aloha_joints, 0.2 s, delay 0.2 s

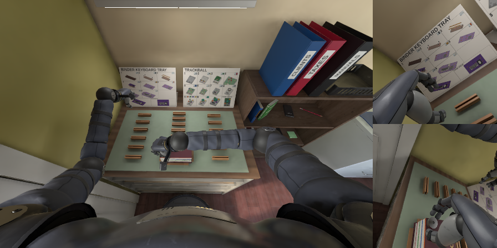R joints 54 14 -93 104 35 -55 31, 369 127 104, 0 0 -100, 40 92 0, 29, tips 15 25 124, 23 69 125, 6 69 125, -10 39 65, -21 40 58. L joints 31 21 -4 79 23 -62 -1, 680 339 169, 17 0 -98, -98 1 -17, 48, tips 15 -15 124, 24 -78 126, 6 -78 126, -10 -40 66, -21 -39 59. Torso joints 865. Base. Head 0 54. Camera 123 0 716, 58 0 -81, 0 -100 0
[0.537, 0.374, -0.066, 1.372, 0.395, -1.080, -0.024, 0.50, 0.015, -0.015, 0.124, 0.024, -0.078, 0.126, 0.006, -0.078, 0.126, -0.010, -0.040, 0.066, -0.021, -0.039, 0.059, 0.947, 0.240, -1.624, 1.807, 0.616, -0.952, 0.546, 0.30, 0.015, 0.025, 0.124, 0.023, 0.069, 0.125, 0.006, 0.069, 0.125, -0.010, 0.039, 0.065, -0.021, 0.040, 0.058, 0.865, 0.000, 0.000, 0.000, 0.001, 0.949]

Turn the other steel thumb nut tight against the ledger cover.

[0.536, 0.374, -0.065, 1.373, 0.395, -1.080, -0.024, 0.51, 0.015, -0.014, 0.125, 0.024, -0.078, 0.125, 0.006, -0.078, 0.126, -0.010, -0.040, 0.066, -0.021, -0.038, 0.059, 0.944, 0.241, -1.624, 1.814, 0.610, -0.957, 0.552, 0.17, 0.015, 0.029, 0.124, 0.023, 0.060, 0.125, 0.007, 0.065, 0.125, -0.010, 0.040, 0.066, -0.021, 0.039, 0.060, 0.865, 0.000, 0.000, 0.000, 0.002, 0.949]
